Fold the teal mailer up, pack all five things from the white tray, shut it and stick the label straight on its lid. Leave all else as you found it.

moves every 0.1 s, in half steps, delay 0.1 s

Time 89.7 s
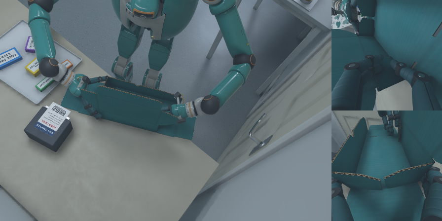C563 R483770389584550478475500403126t500408634i512577644m488577645e414738474 L532767370414551494551586503013t500515645i512485646m488485647e626746433

Rt500513508i500489504 L584500481501514494500m500498500
Rt500515509i500486505m500489504 L578494472499506495500m500499500
Rt500521512i500480507m500483506 L568474508499506478500m500501499
Rt500520511 L563456555500508462500m500502499
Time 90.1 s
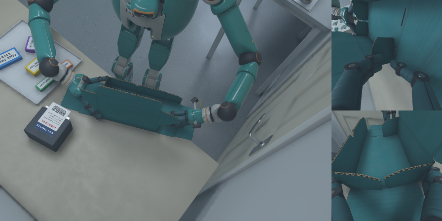C563 R483770389584550478475500403126t500407634i512576644m488577645e414738474 L549765368419559500559581500014t500515645i512485646m488483647e632739433

Rt500517509i500485505m500488504 L559450576498508457500e573408519
Rt500514508i500490504m500492503 L555456583500508462500e567412529
Rt500511507i500495502m500494502 L545470591500506477500m500501500e558432547
Ri500497501m500494502 L533486595502504489500
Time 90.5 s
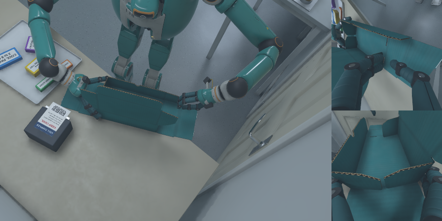C563 R483770389584550478475500403126t500407634i512577644m488577645e414738474 L561756387437578502578563495013t500515645i512485646m488485646e647721441

Rm500493503 L518504581503502499500
Rt500516509i500489504m500488504 L501522557503504511500
Rt500522511i500481506m500482506 L480552530503506523500
Rt500523511i500480507m500481506 L467568508504506528500
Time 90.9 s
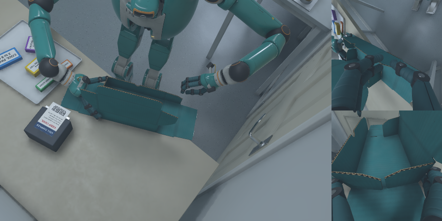C563 R483770390584550479475500403126t500408635i512577643m488577645e414738474 L562760400432573505573568494013t500515645i512485646m488485646e651724452

Rt500523511m500480506 L477546500503504518500
Rt500517509i500486506m500487505 L491514499
Rt500513507i500489504m500490504
Rt500511506i500492503m500492503
